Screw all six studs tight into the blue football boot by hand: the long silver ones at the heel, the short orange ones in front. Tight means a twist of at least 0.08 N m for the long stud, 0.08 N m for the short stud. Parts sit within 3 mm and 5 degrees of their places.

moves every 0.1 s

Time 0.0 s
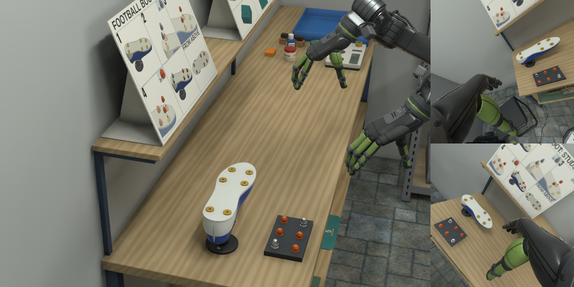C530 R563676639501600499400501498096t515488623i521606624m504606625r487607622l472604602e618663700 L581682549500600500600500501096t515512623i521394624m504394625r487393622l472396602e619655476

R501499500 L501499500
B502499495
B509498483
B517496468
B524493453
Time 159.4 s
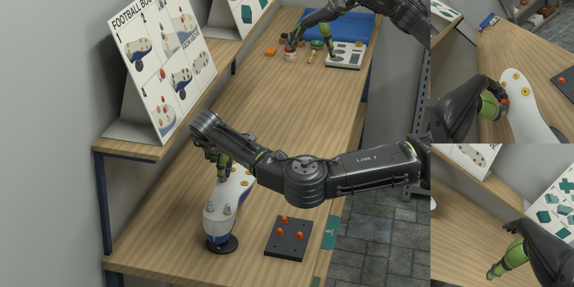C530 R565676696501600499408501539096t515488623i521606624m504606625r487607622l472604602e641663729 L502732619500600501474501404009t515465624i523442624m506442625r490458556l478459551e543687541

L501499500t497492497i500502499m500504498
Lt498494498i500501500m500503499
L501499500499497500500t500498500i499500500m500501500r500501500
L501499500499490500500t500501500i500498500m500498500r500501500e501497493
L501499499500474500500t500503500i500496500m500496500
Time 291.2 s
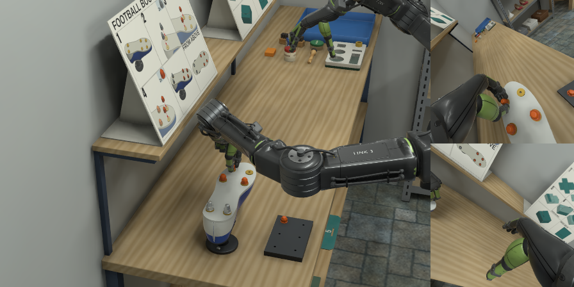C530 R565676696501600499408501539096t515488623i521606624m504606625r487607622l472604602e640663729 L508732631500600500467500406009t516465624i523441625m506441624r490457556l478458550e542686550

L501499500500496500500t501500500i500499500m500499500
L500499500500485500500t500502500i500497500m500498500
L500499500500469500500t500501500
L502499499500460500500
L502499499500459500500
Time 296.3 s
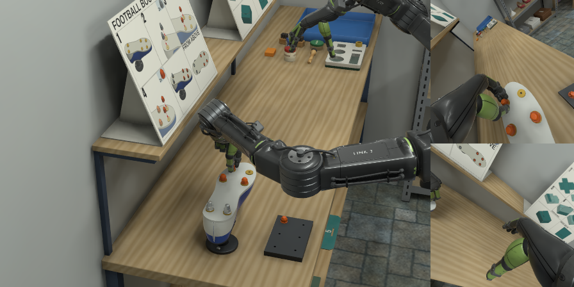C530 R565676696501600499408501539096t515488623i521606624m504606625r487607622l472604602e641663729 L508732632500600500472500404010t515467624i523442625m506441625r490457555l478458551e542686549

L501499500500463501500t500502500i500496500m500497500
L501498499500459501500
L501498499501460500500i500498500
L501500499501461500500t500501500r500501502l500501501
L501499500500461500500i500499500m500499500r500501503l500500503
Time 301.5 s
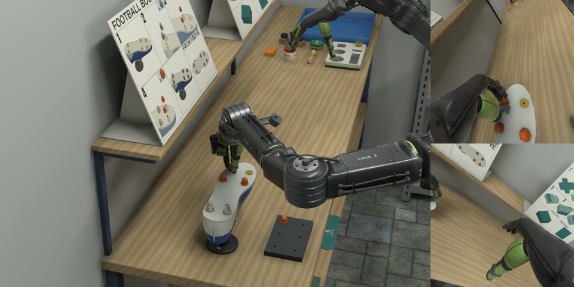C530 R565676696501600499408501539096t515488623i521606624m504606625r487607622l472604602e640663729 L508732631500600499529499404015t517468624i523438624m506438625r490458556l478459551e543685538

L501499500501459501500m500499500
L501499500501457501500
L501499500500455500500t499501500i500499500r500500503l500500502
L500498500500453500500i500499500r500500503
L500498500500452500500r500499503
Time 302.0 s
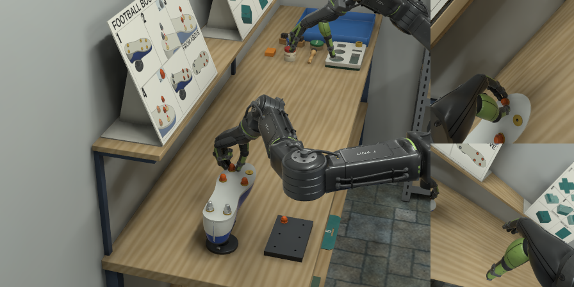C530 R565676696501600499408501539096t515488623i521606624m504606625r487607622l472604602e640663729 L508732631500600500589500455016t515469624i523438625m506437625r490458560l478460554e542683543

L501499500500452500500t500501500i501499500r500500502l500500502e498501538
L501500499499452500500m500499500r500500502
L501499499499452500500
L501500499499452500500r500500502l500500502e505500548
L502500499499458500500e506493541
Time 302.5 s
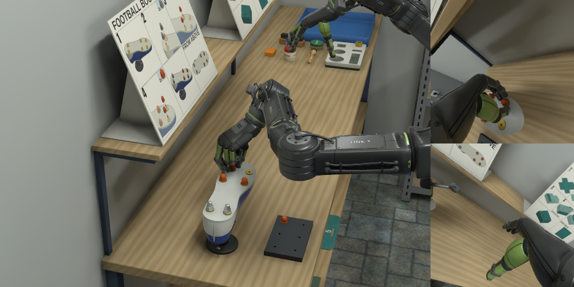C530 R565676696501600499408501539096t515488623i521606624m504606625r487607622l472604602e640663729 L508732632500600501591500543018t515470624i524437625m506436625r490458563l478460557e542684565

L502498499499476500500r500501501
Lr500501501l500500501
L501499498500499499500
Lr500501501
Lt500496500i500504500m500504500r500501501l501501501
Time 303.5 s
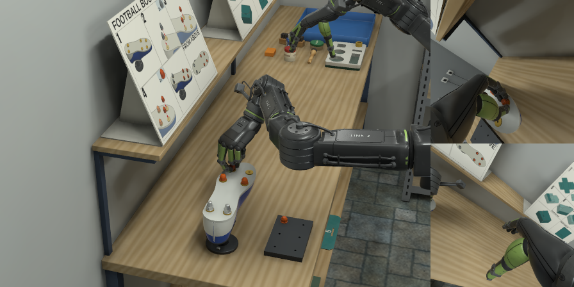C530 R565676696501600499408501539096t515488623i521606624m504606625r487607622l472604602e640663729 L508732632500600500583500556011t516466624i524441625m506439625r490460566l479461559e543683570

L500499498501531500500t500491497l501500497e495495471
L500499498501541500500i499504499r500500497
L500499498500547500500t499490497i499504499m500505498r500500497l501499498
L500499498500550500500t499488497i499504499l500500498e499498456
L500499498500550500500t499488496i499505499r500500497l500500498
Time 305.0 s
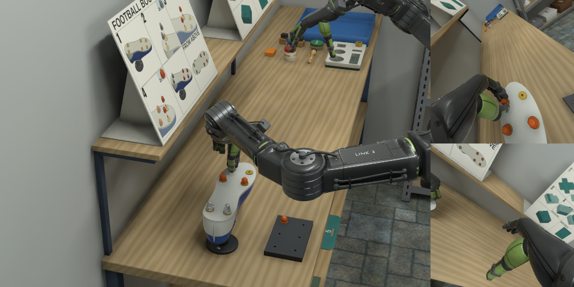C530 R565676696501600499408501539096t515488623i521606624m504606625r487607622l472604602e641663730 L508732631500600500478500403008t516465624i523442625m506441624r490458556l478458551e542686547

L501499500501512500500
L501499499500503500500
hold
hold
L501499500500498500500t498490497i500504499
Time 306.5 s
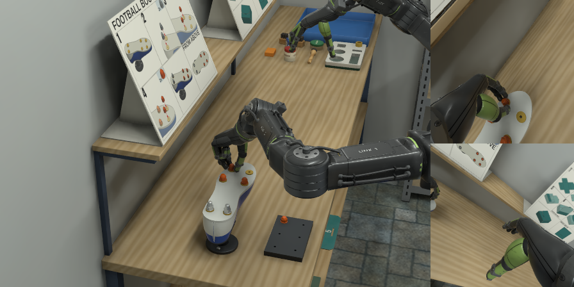C530 R565676696501600499408501539096t515488623i521606624m504606625r487607622l472604602e640663729 L508732631501600500579500438015t516468624i524438625m506439624r490457556l478458551e542680540

L501499500500451500500t499500500m500499500r500501502l500501501
L501499499499451500500t499501500i500499500r500500504l500501504
L500499499499451500500m500499501r500500504l500501503
L501499499499452500500l500500503
L502499499499463500500r500501502e503500538
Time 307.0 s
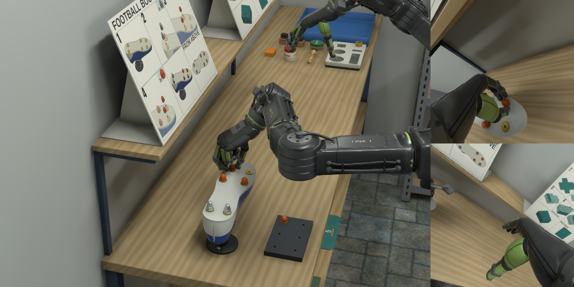C530 R565676696501600499408501539096t515488623i521606624m504606625r487607622l472604602e640663729 L507732631500600501597500525018t515470624i524437625m506437625r490457560l478460555e542682560

L502500499499476500500
L501499498499488500500m500499500r500500502l500500502
Li500499500r500500502
hold
Lr500500502l501500501
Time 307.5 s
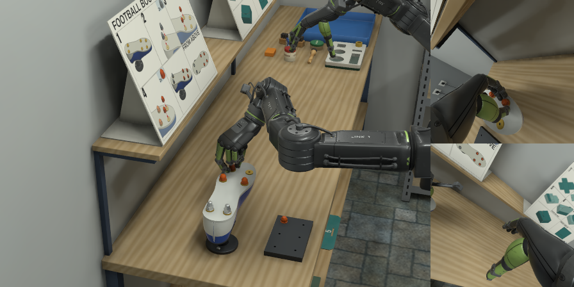C530 R565676696501600499408501539096t515488623i521606624m504606625r487607622l472604602e640664729 L508732631500600500589500545018t515469624i524437625m506437625r490458563l478459557e542681567

Lt500496500i500504500m500505500r500502503l501502503
Lt500495500r500502503
Lm500505500
Lt500501500i500504500m500505500
Li500504501m500501500
Li500505500
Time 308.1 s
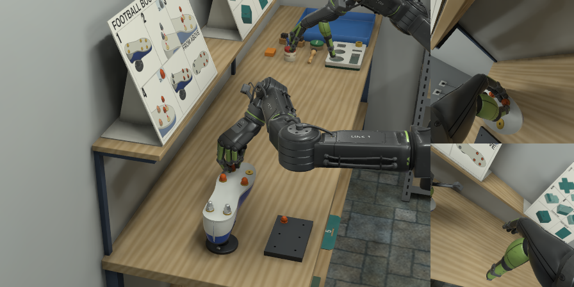C530 R565676696501600499408501539096t515488623i521606624m504606625r487607622l472604602e640664729 L508732631500600500589500545012t515468625i524442626m507442626r490460566l479461560e542681567

Lt500495499i499501500m500503499
Lt501486496i499504498m499507497r500500498l500499498
Lt501481494i498506497m499510496r500500497l501500497
L501499499501506500500m499509496l501499497
L501499499501514500500t501484495i499507497m500510496r500500497l501499497
L500499499500525500500i499507497r500500497
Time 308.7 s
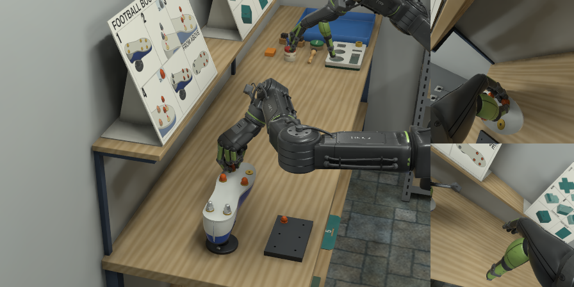C530 R565676696501600499408501539096t515488623i521606624m504606625r487607622l472604602e640664729 L508732632500600500593500536008t516466624i523443625m506442626r490460563l479460557e542681564

L500499499500534500500l500500498
L501499499500539500500r500500497l500500498
L501499500501540499500e500496465
L501499500501540499500t498484495r500499497l500499498
L501499501501540500500
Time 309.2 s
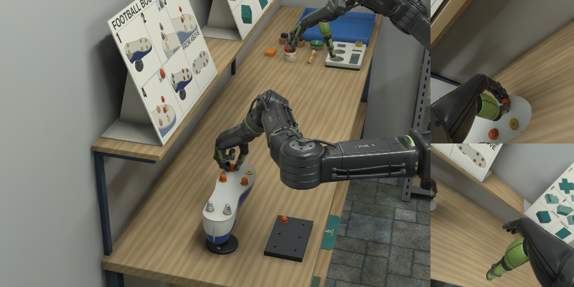C530 R565676696500600499408501539096t515488623i521606624m504606625r487607622l472604602e640663729 L508732631501600499594499467007t519466624i525442625m506445626r490460559l479460553e542680546

L502499502501541500500t496483494i497510497m500507496l500499498
L502499502501540500500t495482493i497511496r499499498
L502498503501532500500t494480492i497514495m500506496
L503498503501524500500t493480492l500499499
L504499503500520500500i496515494r500498499e500500500
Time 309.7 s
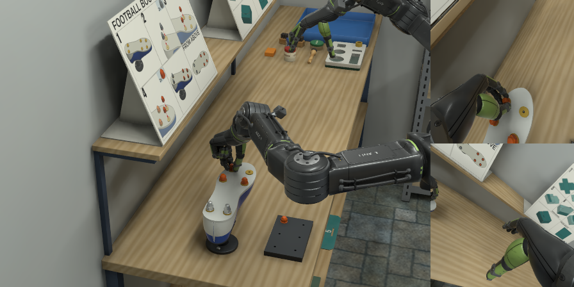C530 R565676696501600499408501539096t515488623i521606624m504606625r487607622l472604602e640663729 L507732631500600500556500417004t521464624i525441626m505449623r490458556l478459551e543682537

L504499503500519499500t492479491m500502499e500499501
L505499503500519499500
L505499503500519499500
L505499503500519499500t491480492i498516494m501500500
L506499503500519499500
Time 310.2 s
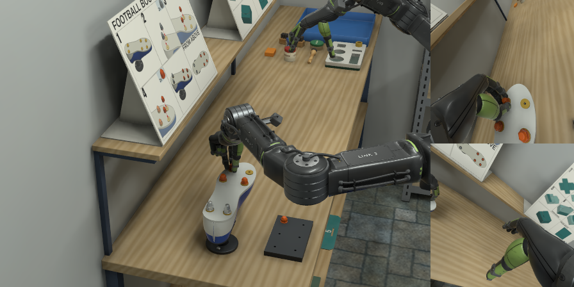C530 R565676696501600499408501539096t515488623i521606624m504606625r487607622l472604602e640663729 L507732631500600501525501403004t521464624i523440626m505450623r490457556l478458551e543683538

L507499502500519499500t489480491i498517493
L508499502499520499500t495480492i497518493m501500500
L509499501499520499500
L509499501499519499500t501481493i496519493m500499501
L509499501499513498500
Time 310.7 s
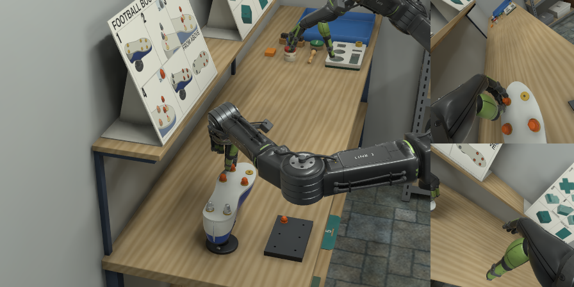C530 R565676696501600499408501539096t515488623i521606624m504606625r487607622l472604602e641663729 L507732632499600501491501400000t508460622i524441626m506451623r490457556l478458551e542686543

Lt509482493i498515495m499506497
L508499498t509481493
L506500498
L506500499i497514495
hold
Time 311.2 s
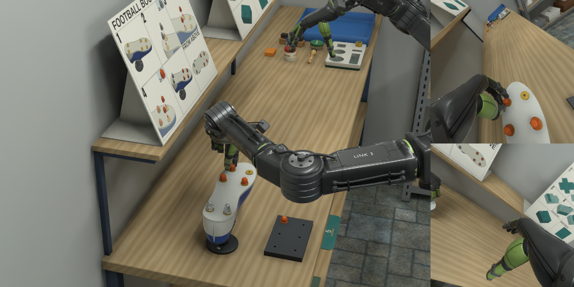C530 R565676696501600499408501539096t515488623i521606624m504606625r487607622l472604602e641663729 L507732632499600501487501401000t509461623i525442626m505450623r490457556l478458551e542686545

L506500498
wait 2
L506497498t508487495i498510496m500502498r500501502l500501501
L507492498499500499500t507500500i499501499m501492501r500502506l501501503
L512484495499497499500t506510502i500493500m501486502r500502505l501503506
L518476491499493499500t507513502i500492499m501485502r500502508l501502507e501487484
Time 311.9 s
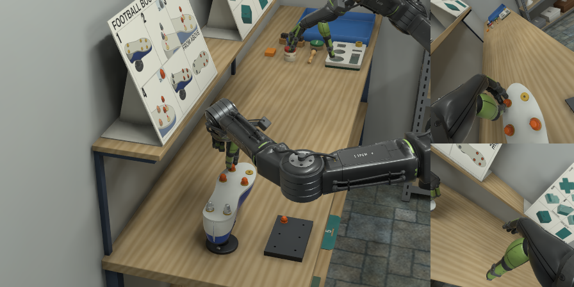C530 R565676696501600499408501539096t515488623i521606624m504606625r487607622l472604602e641663729 L508729631500600501488501401005t512462623i523441626m506443624r490459560l479460554e542685543

L524481486499487500500t504512501i500492500m501490501r500501505e504486472
L528489482500483500500t501506500r500500504l500500503e507489465
L529498481500481499500t500501500m500499500r500500502e509491465
L528503483500481499500e509494471
L526507485500481499500
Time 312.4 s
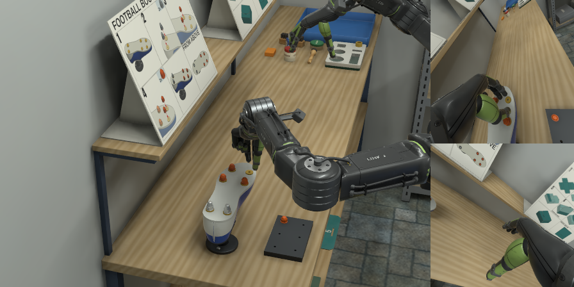C530 R565676696501600499408501539096t515488623i521606624m504606625r487607622l472604602e640664729 L523724623500600500519500402025t515473624i523433626m506433625r490460566l479461559e546679526

L525512486500481500500i500501500
L522518487500481500500
L520522488500481499500
L518527489500481499500
L517530490500482500500
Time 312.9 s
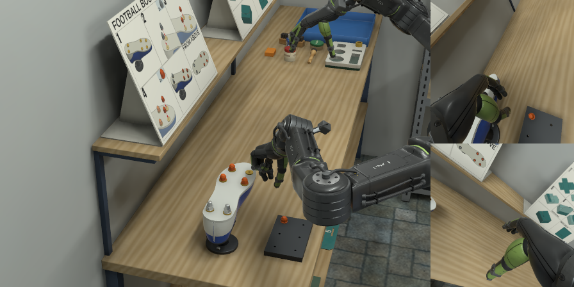C530 R565676696501600499408501539096t515488623i521606624m504606625r487607622l472604602e640664729 L535735616500600500552500415024t515473624i523434626m506434625r490460566l479461559e550682518

L517533490500484500500
L517534490500487500500
L514529492500493500500
L509522495
L505513498
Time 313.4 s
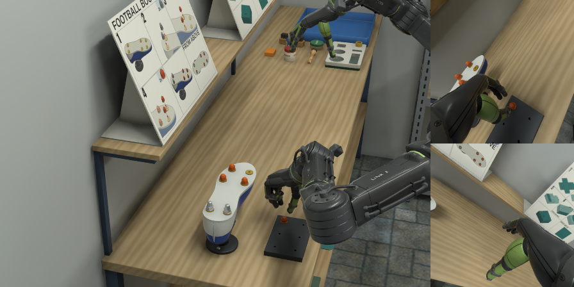C530 R565676696501600499408501539096t515488623i521606624m504606625r487607622l472604602e640664729 L542752612501600501567500426024t515473624i523434626m506434625r490460566l479461559e552692517

L502505499
hold
hold
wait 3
L501505500500499501500
L501510500
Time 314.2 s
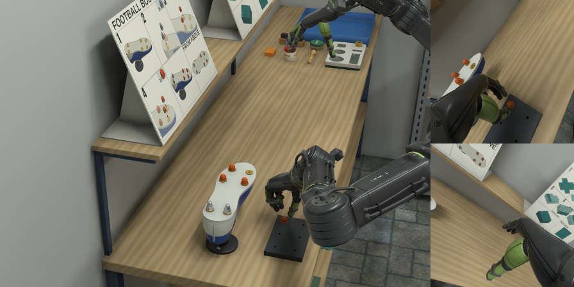C530 R565676696501600499408501539096t515488623i521606624m504606625r487607622l472604602e640664729 L542754612500600500567500426024t515473624i523434626m506434625r490460566l479461559e552693517

L501513499
L500514499e500503503
L500510500e499501503
L501504500500500500500e500502502
hold
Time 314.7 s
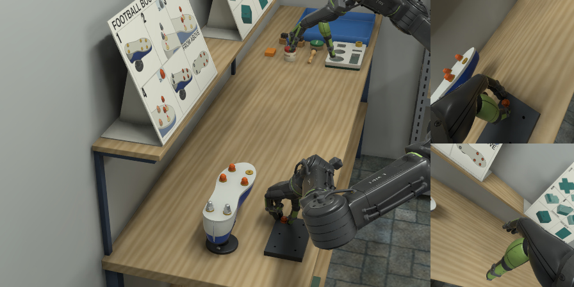C530 R565676696501600499408501539096t515488623i521606624m504606625r487607622l472604602e640663729 L542760612500600500568500426024t515473624i523434626m506434625r490460566l479461559e552695518

hold
hold
Li500499500
hold
Lt500501500
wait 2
Lt500496500i500505500m500505500
hold
Li500505500m500505500
Lt500496500i500506500m500505500
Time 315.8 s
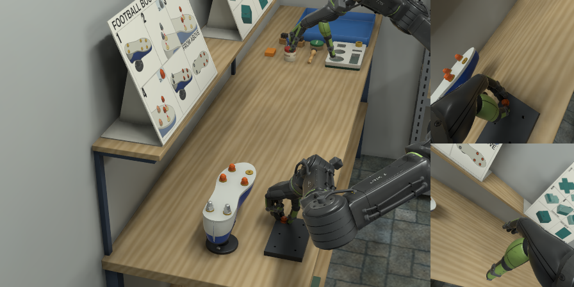C530 R565676696501600499408501539096t515488623i521606624m504606625r487607622l472604602e640663729 L542760612500600500568500426016t515469624i523438625m506438625r490460566l479461559e553696518

Lt500496500i500505500m500505500
Lt500496500i500506500m500505500
Lt500501500i500506500m500501500
Lt500497499i500502499m500501499
Lt501492497i499503498m500503498r500500498l500500498
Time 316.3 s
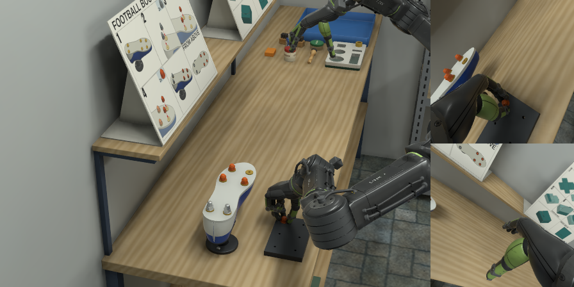C530 R565676696501600499408501539096t515488623i521606624m504606625r487607622l472604602e640663729 L542760612500600500568500426011t515469625i524444626m506442626r490460566l479461559e553695518

Lt501489497r500500497l501500497
L501499499t501491498m500504499
L500495499r500500497l501499497
L500490500500498500500m500505498r500500497
L499485501500494500500i499504499l500500498
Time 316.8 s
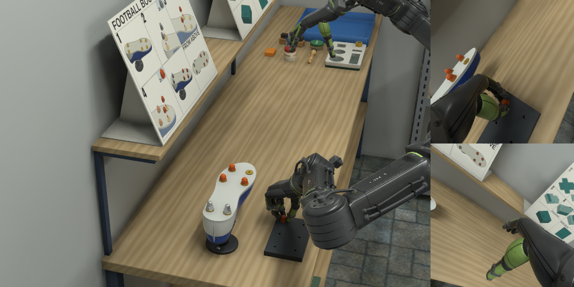C530 R565676696501600499408501539096t515488623i521606624m504606625r487607622l472604602e640663729 L542758611500600500569500427010t515467624i524443625m506442626r490460562l479460555e552695518

L499482502500490500500r500500497l500500498
L498480502500486500500
L497481503500483500500
L496483503500482500500r500499498l500499499
L496485503500482501500
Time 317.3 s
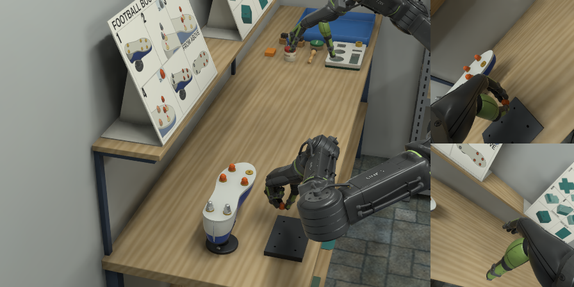C530 R565676696501600499408501539096t515488623i521606624m504606625r487607622l472604602e640663729 L540749613501600500586500448010t515467624i523443626m506442626r490460559l479460553e550694523

L496486503500482501500e492498520
L496486503500482500500r499499499e492496521
L496487503500482500500
L497488503500482500500
L497488503500482500500
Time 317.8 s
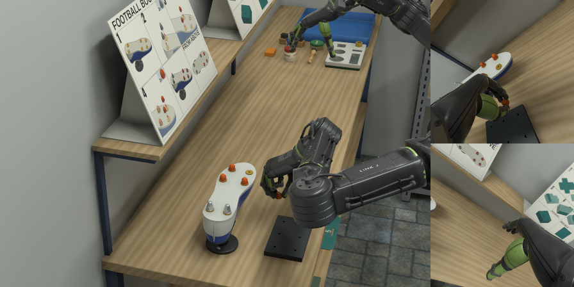C530 R565676696501600499408501539096t515488623i521606624m504606625r487607622l472604602e640663729 L538742615500600501598500481010t515467624i523443626m506442626r490459558l478459553e546694534

L496488503499483500500
L496488503499483500500
L497489503500482500500e496496522
L497489503500482500500e495489521
L496489502500483500500e495484519
